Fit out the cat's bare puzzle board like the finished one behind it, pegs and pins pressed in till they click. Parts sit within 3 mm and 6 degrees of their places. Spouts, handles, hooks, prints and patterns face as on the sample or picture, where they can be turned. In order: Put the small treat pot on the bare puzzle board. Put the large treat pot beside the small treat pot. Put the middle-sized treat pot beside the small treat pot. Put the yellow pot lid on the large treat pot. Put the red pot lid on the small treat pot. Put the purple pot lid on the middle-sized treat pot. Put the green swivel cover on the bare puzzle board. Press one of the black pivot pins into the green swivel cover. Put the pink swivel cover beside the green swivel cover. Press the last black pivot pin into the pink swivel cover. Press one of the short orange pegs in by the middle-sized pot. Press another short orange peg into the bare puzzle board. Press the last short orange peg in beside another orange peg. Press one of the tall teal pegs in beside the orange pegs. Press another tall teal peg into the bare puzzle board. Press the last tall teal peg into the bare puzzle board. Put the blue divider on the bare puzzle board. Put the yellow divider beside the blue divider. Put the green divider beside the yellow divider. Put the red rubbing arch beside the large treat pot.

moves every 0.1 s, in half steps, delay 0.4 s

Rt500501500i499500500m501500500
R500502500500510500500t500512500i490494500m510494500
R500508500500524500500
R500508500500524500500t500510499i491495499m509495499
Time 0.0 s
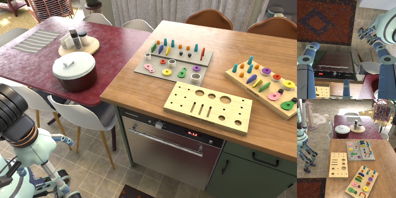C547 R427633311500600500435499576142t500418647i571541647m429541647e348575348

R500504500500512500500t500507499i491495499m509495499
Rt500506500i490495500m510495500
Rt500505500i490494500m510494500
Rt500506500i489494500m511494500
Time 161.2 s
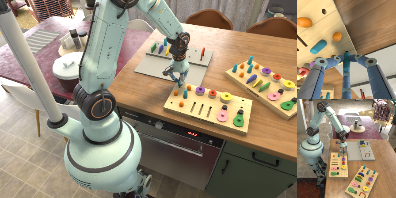C547 R532676443509599505485496599014t500485646i514508646m487507646e478550404

Rm504497498
Ri496497498
Ri495497497m505497497
Rt500505498i494496497m506496497
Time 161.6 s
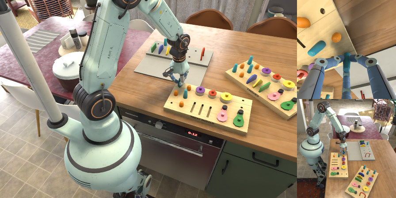C547 R532678443508600505485496599014t500485646i514508646m487507646e480550405

R500506500t500514493i483490490m517490490
R501508498t500525484i471483477m530483476
R501512498t500532476i463478464m538479463
R500514500
R500518500m537479464
R498520499
R498524499t500530478
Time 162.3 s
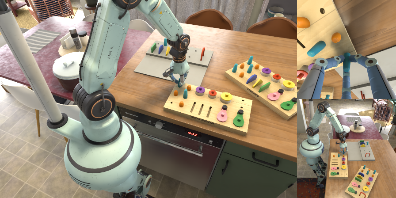C547 R532679443508600505485496599012t500486645i513508645m488506645e480551405

R500528500
R500528500
R500524500
R500520500
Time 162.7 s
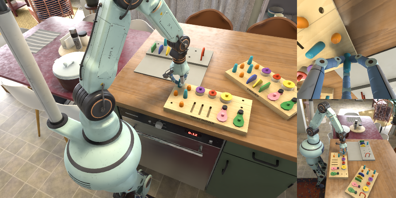C547 R532680443509599506485496599011t500488644i512508644m488507645e481551405

R500514500
R500506500
R500502500
R500500500
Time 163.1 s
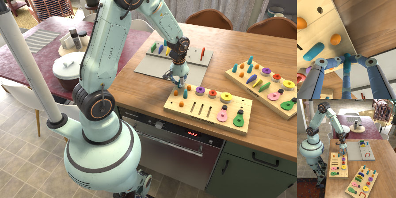C547 R532681442509599506485496599011t500488644i512508644m489506644e481552406

hold
R500500500
hold
hold
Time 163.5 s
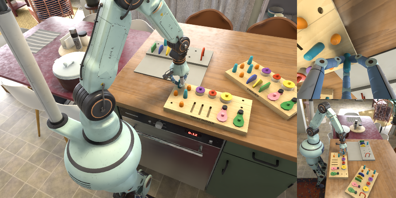C547 R532681442508600505485496599011t500488644i512508644m489506644e481551406

Rt500517491i479487486m522488485
Rt500501500i499500500m501500500
Rt500498500i501501500m499501500
Rt500496500i503502500m497502500
Rt500494500i505502500m494503500
Rt500492501i507503501m492504501
Ri505502501m494504501
Rm497502501
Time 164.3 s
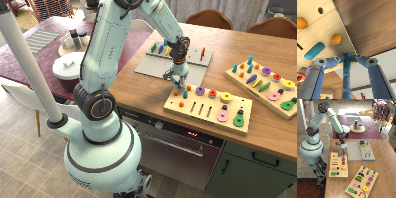C547 R532681442508600505485496599016t500485645i514510645m486508645e481551406

R500492500t500498501i501500501
R500476500
R499454502
R499436506
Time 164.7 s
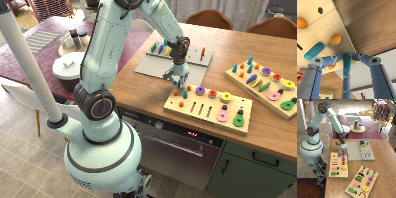C547 R532681442508600505485496599031t500477646i520512646m479512646e481551406

R496434530500498500500
R492448565500496500500
R489468593500494500500
R487484606503492499500
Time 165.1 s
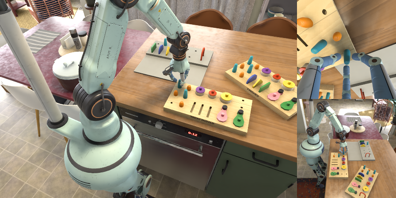C547 R532674443508599505485496599033t500475647i521512646m479512646e478549403

R486494609504490500500
R487498606504488500500
R488500608504488500500
R486502609504488500500
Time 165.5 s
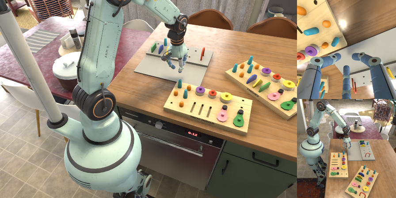C547 R530664458509599506481496598033t500475647i521512646m479512646e474548405

R486502609505486498500
R487502607505486498500
R487502606505488498500
R489502606504488500500
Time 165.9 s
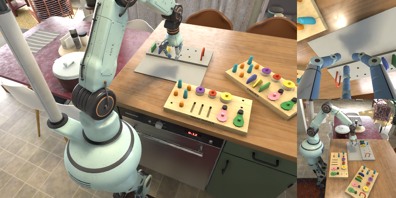C547 R527663482508599509473494596033t500475647i521512646m479512646e476554416

R487502610504488500500
R487504610505488498500
R487506607505488498500
R487508606505488498500
